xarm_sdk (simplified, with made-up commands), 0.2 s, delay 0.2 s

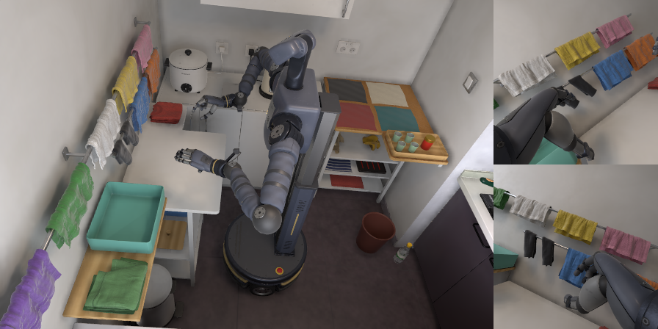R 449 -150 260, 67 41 -62, 66 5 75, 26, tips 15 18 124, 15 75 125, 7 43 74, -10 40 66, -21 39 60. L 438 173 262, 57 -33 -75, -74 20 -64, 96, tips 15 12 123, 21 -106 124, 4 -106 125, -13 -107 122, -28 -103 103. Base. Camera 257 1202 1370, -4 -69 -73, -99 -4 9
right.set_servo_cartesian([448.8, -149.6, 259.5, 129.3, -13.8, 110.7])
right.set_gripper_position(232)
right.move_thumb(15.3, 17.8, 124.3)
right.move_index(15.1, 74.9, 125.4)
right.move_middle(6.6, 43.1, 74.5)
right.move_ring(-10.1, 39.9, 65.9)
right.move_little(-21.2, 39.1, 59.6)
left.set_servo_cartesian([438.2, 173.1, 261.8, -139.5, -7.5, -111.4])
left.set_gripper_position(850)
left.move_thumb(15.2, 11.9, 123.0)
left.move_index(20.9, -105.8, 123.8)
left.move_middle(4.0, -106.1, 125.3)
left.move_ring(-12.8, -106.6, 121.6)
left.move_little(-27.7, -103.1, 102.9)
base.move(0.0, 0.0, 0.0)

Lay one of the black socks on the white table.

right.set_servo_cartesian([491.4, -137.0, 252.1, 132.0, -28.2, 106.0])
right.set_gripper_position(143)
right.move_thumb(15.3, 26.5, 123.3)
right.move_index(15.7, 65.1, 124.4)
right.move_middle(6.6, 43.1, 72.5)
right.move_ring(-10.3, 40.8, 65.5)
right.move_little(-21.1, 39.0, 58.6)
left.set_servo_cartesian([439.6, 181.1, 261.7, -139.5, -7.5, -111.4])
left.move_thumb(15.3, 12.3, 122.9)
left.move_index(20.9, -105.3, 124.0)
left.move_middle(4.0, -105.9, 125.3)
left.move_ring(-12.8, -106.9, 121.8)
left.move_little(-27.6, -104.1, 101.9)
